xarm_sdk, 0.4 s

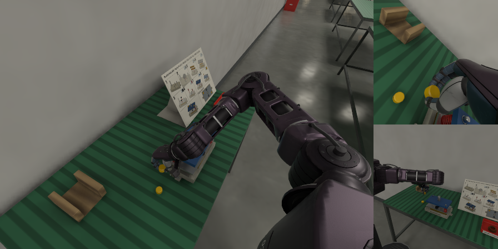R 435 -200 926, 0 0 -100, 100 -6 0, 18, tips 13 25 104, 20 55 105, 5 56 105, -9 35 47, -18 35 42. Base. Camera 226 103 1493, 28 -67 -69, -90 -43 5
arm.set_servo_cartesian([434.9, -199.8, 925.8, -179.9, -0.1, 86.8])
arm.set_gripper_position(192)
arm.move_thumb(12.7, 24.5, 103.9)
arm.move_index(19.6, 54.9, 104.8)
arm.move_middle(5.5, 55.8, 104.8)
arm.move_ring(-8.8, 35.2, 46.8)
arm.move_little(-18.4, 34.9, 42.4)
base.move(0.0, 0.0, 0.0)

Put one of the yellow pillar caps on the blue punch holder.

arm.set_servo_cartesian([433.2, -283.8, 965.4, -179.8, 0.1, 86.7])
arm.set_gripper_position(37)
arm.move_thumb(13.7, 36.9, 100.2)
arm.move_index(18.7, 49.4, 103.1)
arm.move_middle(5.2, 49.8, 102.0)
arm.move_ring(-9.0, 35.4, 46.7)
arm.move_little(-18.1, 34.9, 42.3)
